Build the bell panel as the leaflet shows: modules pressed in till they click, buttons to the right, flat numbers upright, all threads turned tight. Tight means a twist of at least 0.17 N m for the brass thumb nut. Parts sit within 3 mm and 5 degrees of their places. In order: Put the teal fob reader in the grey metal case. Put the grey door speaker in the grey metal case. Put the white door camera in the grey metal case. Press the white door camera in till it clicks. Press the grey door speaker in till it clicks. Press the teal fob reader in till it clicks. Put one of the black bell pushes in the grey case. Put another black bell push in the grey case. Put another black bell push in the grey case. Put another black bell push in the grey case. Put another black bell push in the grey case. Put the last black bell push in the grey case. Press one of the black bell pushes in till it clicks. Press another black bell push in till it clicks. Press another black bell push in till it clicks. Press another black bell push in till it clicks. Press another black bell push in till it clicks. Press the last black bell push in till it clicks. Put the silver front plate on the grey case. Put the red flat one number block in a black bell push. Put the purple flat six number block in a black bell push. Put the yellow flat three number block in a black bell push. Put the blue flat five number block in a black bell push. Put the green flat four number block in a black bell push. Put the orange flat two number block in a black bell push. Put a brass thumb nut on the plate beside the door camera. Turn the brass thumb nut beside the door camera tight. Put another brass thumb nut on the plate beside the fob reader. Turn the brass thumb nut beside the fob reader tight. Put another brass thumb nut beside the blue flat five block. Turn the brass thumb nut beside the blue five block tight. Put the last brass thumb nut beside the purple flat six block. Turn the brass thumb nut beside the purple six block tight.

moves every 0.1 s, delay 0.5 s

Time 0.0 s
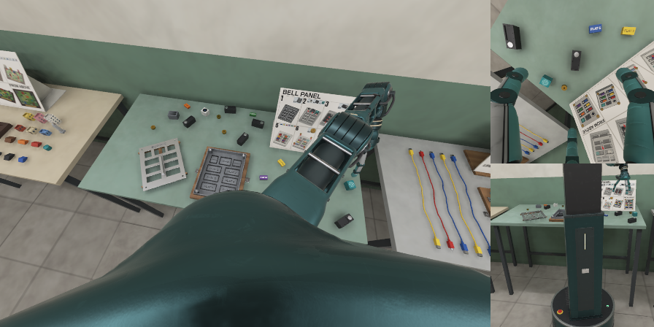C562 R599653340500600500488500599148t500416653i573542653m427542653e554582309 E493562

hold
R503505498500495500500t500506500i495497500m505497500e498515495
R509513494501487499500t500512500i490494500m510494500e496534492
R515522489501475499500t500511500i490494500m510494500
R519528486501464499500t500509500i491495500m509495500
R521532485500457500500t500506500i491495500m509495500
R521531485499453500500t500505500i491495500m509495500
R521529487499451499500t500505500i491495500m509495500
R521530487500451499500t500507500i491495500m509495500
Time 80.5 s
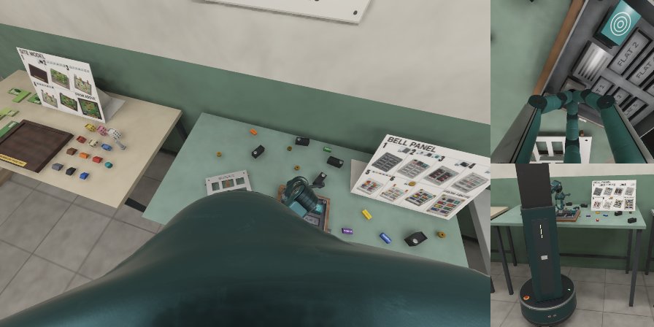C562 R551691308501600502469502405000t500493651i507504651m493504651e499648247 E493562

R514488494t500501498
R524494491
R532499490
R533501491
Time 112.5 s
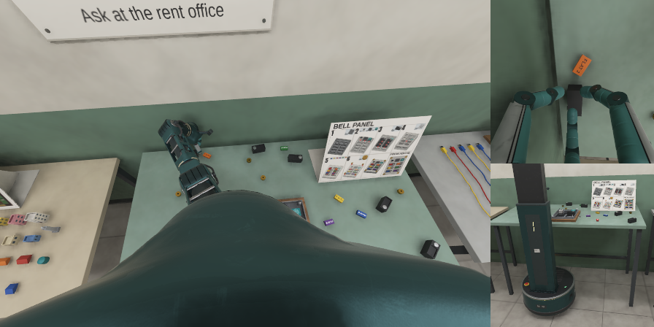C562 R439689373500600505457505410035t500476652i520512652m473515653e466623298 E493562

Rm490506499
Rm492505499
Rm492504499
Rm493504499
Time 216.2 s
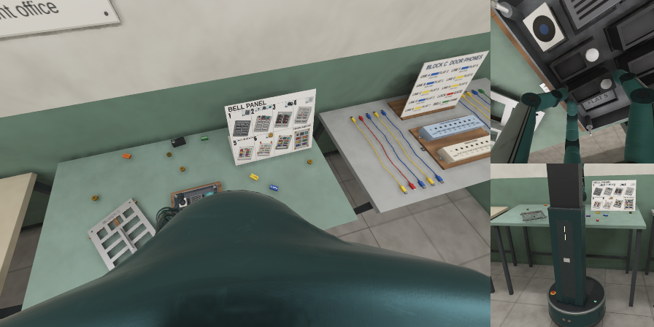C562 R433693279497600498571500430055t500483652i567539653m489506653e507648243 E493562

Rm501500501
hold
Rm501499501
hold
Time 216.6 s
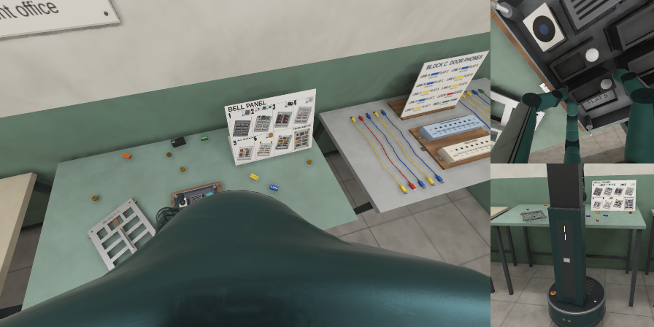C562 R433693279498600498571500430055t500485652i569540652m489506653e507648243 E493562

Rm502499500
R500498500m502499498
R500494500m502499497
R500486500m501500497
R501478505500504500500
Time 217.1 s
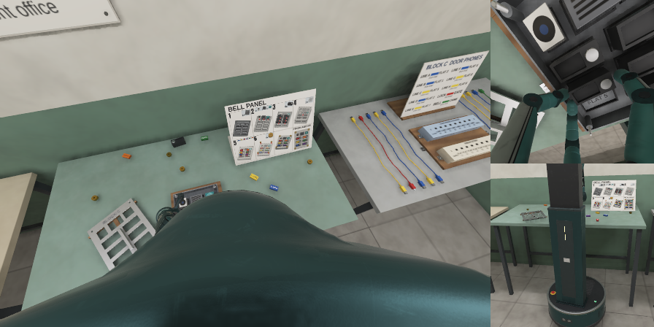C562 R433693279498600498571500430055t500485652i569540652m489506654e507648243 E493562

R504471515500513500500m498501501
R508469528500522499500
R512473541500530498500m498501501
R515479550500535498500
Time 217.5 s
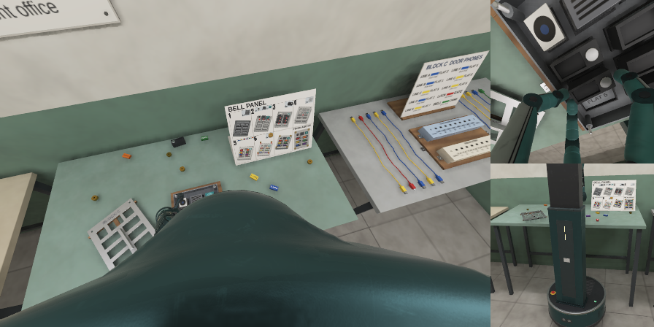C562 R433692279498600498571500430054t500485652i569540652m491505653e507648243 E493562

R516484554500537498500m499501500
R516486554500538498500
R517488554500539498500
R517489554500540499500i501500501
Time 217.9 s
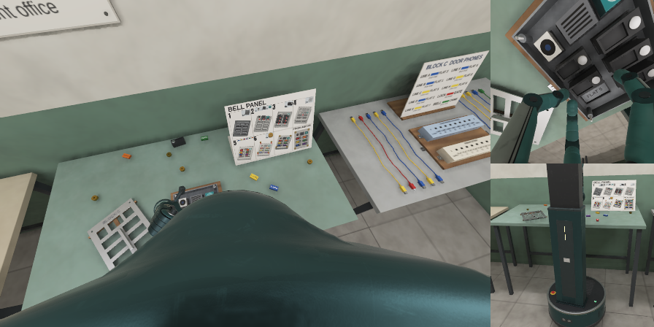C562 R435682285497600498559500419054t500485652i569540652m490506652e502648245 E493562

R517489555500540499500
R517489554500539499500
R517488555501539499500
R517489555501537498500
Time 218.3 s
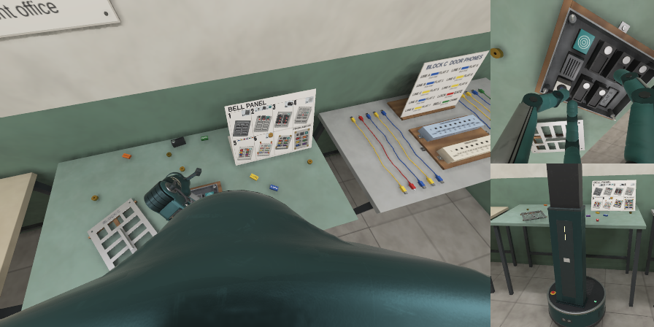C562 R441674306498600499511499401055t500485652i569540652m488507652e490648253 E493562

R516488554501535498500
R516488554501532498500
R516488554501528499500
R516490550500524499500
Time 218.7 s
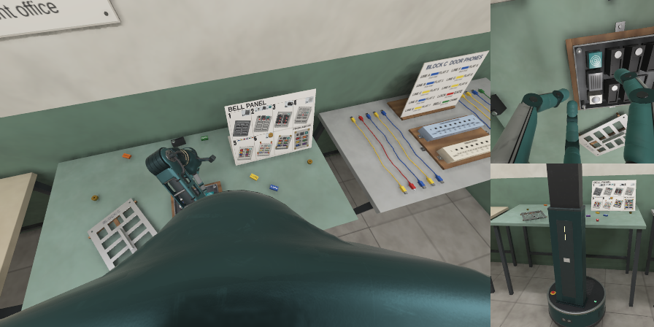C562 R448669328498600498456498410056t500485652i570540653m488507652e479643269 E493562

R512492539500518499500
R508494525501511500500
R504497510
R501499502501501500500
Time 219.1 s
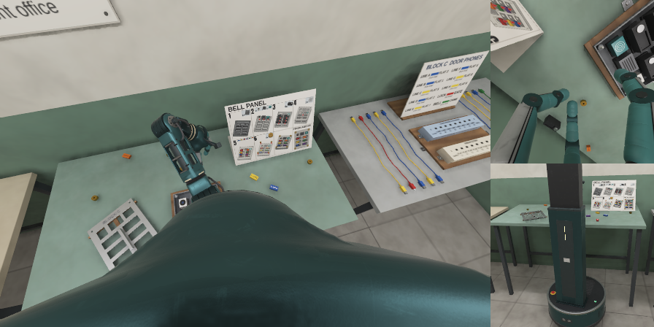C562 R455665351499600500418499443056t500485652i570540653m488507652e473633289 E493562

hold
hold
B498500502
B491500511
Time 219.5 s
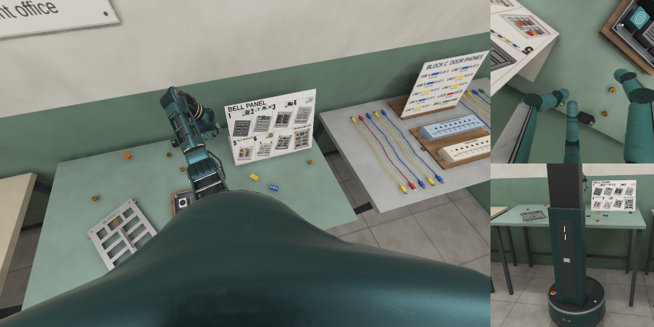C562 R460661367500600499405500468056t500485652i570540653m488507652e471620304 E493562

B480500525
R499498496 B467499541
B456498555
R498497494 B448497565
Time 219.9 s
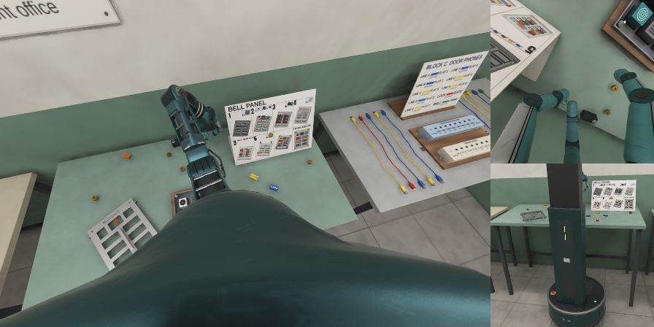C562 R461661368500600500405500469056t500485652i570540653m488507652e471620305 E493562

B442496571
B439496575
B438496576
B440496573
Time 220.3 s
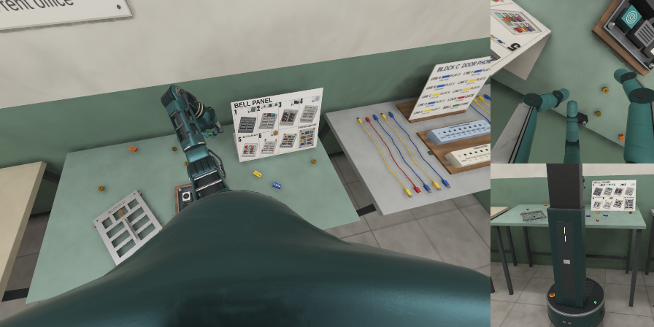C563 R461662367500600500405500469056t500485652i570540653m488507652e471620302 E493562

B445496567
B453497558
B462498545
B473499531
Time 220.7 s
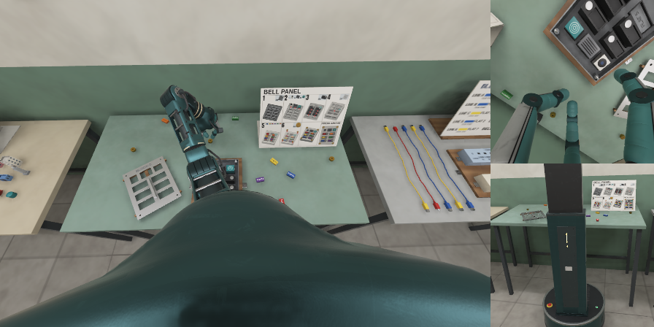C562 R461661368500600500405500469056t500485652i570540653m488507652e472620305 E493562

R502502504 B486499516
R502502504 B500499507
R502502504 B513500510
R500502504499500500500 B526500521
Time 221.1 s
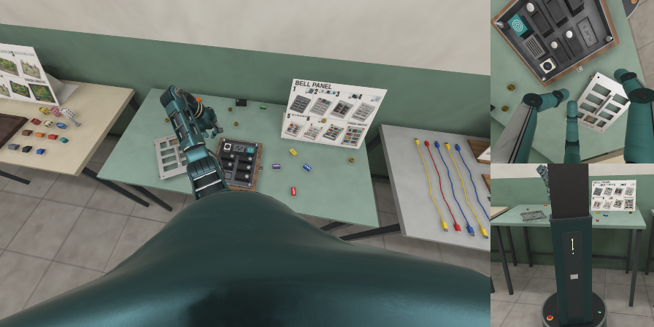C562 R461661368500600501405500469056t500485652i570540653m488507652e471620306 E493562

B537501533
B548501542
B557502549
R498501502 B563503554
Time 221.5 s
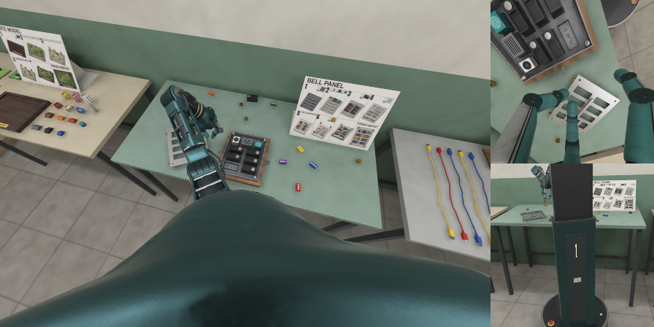C562 R461661368500600501405500469056t500485652i570540653m488507652e471620306 E493562

B567503557
B568504557
B567504556
R499500499 B562503553
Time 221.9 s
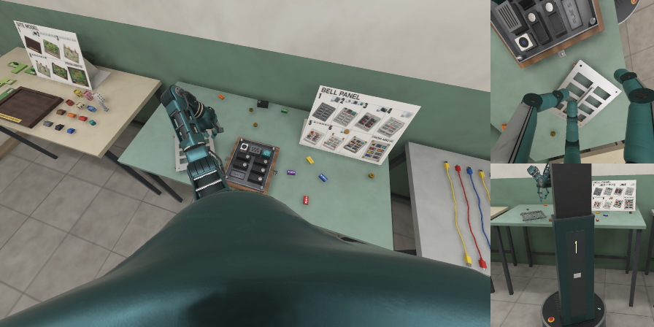C562 R461661368500600500405500469056t500485652i570540653m488507652e471620305 E493562

B556503545
B547502539
B537501530
B525501519
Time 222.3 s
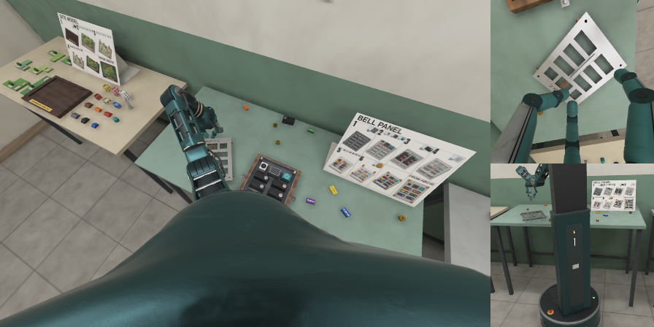C562 R460661368500600500405500469056t500485652i570540653m488507652e471620304 E493562

R502498497 B512501510
B503501498
R502498497 B502501486
B504500474
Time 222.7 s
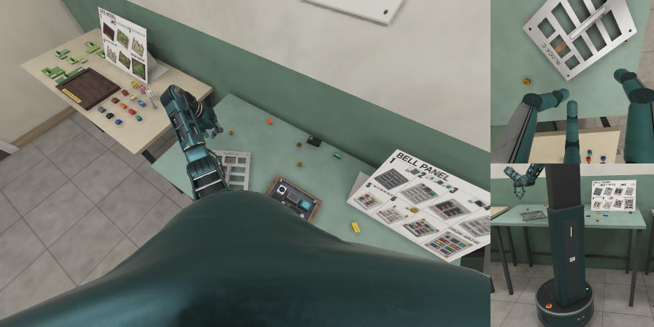C562 R461661367500600500405500469056t500485652i570540653m488507652e471620303 E493562

R502500502 B507500463
B509500452
B511500443
B513500435
